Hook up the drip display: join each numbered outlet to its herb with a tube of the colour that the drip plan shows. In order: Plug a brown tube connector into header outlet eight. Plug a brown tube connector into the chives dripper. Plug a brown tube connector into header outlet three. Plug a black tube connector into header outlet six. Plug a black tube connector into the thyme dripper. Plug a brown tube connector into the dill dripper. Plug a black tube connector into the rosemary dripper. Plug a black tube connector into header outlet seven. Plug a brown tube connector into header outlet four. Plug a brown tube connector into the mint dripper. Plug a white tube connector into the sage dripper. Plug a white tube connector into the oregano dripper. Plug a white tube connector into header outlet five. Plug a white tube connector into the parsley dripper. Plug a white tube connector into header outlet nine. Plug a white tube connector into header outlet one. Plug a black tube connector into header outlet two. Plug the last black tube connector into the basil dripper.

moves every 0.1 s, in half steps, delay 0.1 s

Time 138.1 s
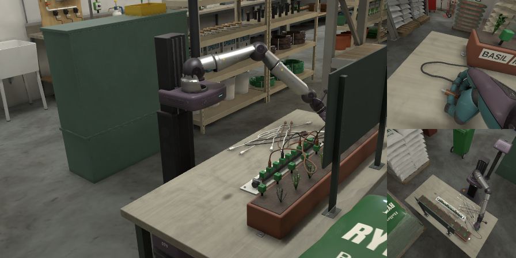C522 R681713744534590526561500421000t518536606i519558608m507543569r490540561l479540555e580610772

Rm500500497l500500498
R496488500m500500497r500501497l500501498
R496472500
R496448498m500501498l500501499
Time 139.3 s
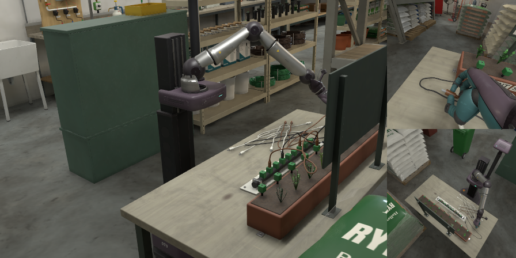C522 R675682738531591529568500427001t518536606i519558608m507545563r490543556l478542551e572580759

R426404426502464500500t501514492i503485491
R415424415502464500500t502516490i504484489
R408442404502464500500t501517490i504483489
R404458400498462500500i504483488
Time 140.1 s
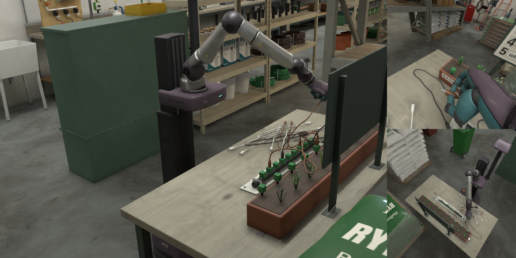C522 R646660710515593534592500461001t518536606i518558608m507545563r490543556l478542551e537564702

R413484411467468511500e427494456
R417486415463470511500t501515491i504484489
R419486417461470511500t500510494i502488492m500500499l500500499
R418486419461470509500t500507496i502491494
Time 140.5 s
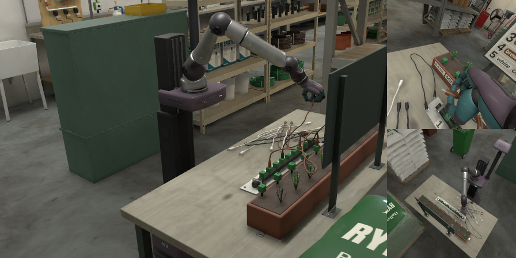C522 R633658696506598521597500476001t518536606i518558608m507545563r490543556l478542551e528562697

R420486421459470507500i500492495
R418486419459470507500
R420484419459470505500
R420486419460470503500
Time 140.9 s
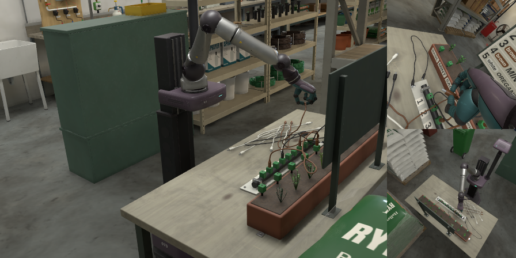C522 R620656682500600499600500492001t517535606i519557608m507545562r490543556l478542550e518559696

R420486421458470501500
R420486421458472499500
R418486421458472497500
R418486421460470495500
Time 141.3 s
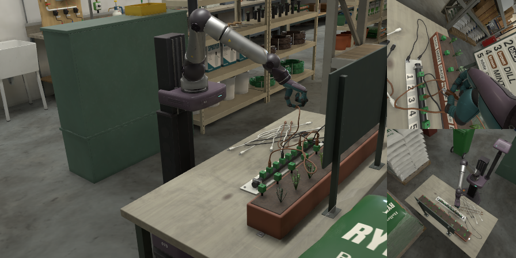C522 R607654668501597475600502509001t517535606i518557608m507545562r490543556l478542550e507557695

R418486421460470495500
R420486419460470493500
R425486415459470491500
R435488410459472489500
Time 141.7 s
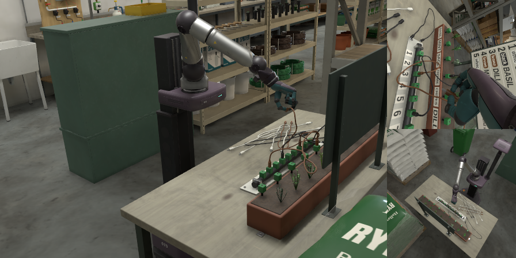C522 R595652655509589455597503525001t517535606i518557608m507545562r490543556l478542550e492559692

R450490402461472487500
R475494396461472485500
R501496388459474483500t501508496i502491495m500500501l500500501
R529500388457478480500t501507497i502492496
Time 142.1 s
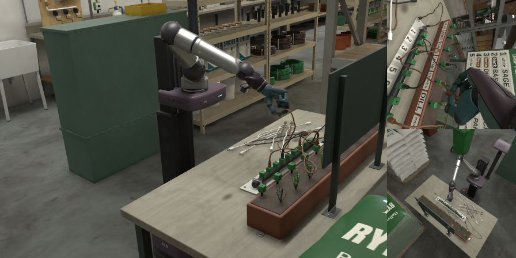C522 R587650636526574438591504542001t517535606i518557608m507545562r490543556l478542550e473575682

R553502390455484480500t501509496i502490494
R571510395457488480500t501511495i502489493
R577522400461492481500t501513493i502487491l501500500
R567542415467496483500t502515492i502486490
